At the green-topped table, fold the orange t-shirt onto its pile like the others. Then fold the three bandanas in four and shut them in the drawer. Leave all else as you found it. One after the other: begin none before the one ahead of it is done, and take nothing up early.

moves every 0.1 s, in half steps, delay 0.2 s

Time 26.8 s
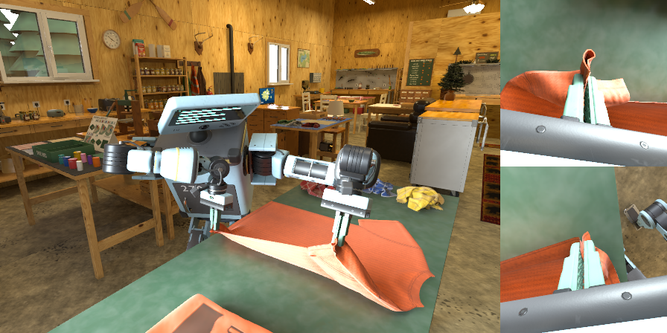C517 R468623478491599489421500562004e398557472 L555599409477593470421500562004e587583491

R484500482 L484500480 B489506500
R484500480 L484500480 B488506500
R485500478 L482500479 B488506500
R483498477 L483500477 B488507500
R483500477 L481500475 B487508500
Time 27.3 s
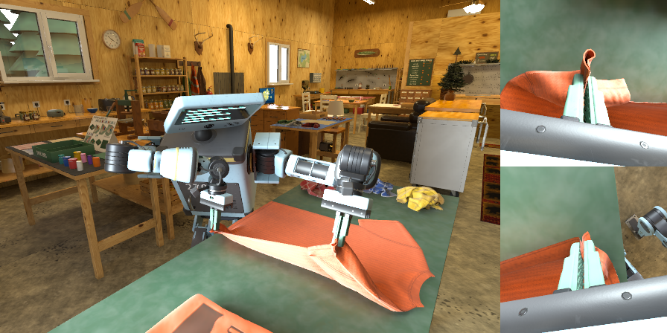C517 R468623478491599489421500562004e397558478 L555599409477593471421500562004e587584490

R481500475 L481500475 B486508500
R481500477e479498501 L483498477 B486508500
R479500474e479498501 L481498475 B486508500
R480500473e479500501 L480500473 B486508500
R480500473e481500502 L480500473 B486508500
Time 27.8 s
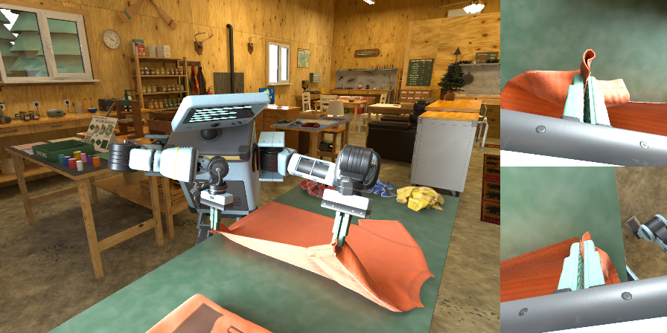C517 R468623478491599489421500562004e397558483 L555599409477593470421500562004e587584490

R479500474 L479502474 B485508500
R479498474 L479500474 B485508500
R479500474 L479498474 B485508500
R480500473 L480498473 B485508500
R482500473 L479500474 B486508500
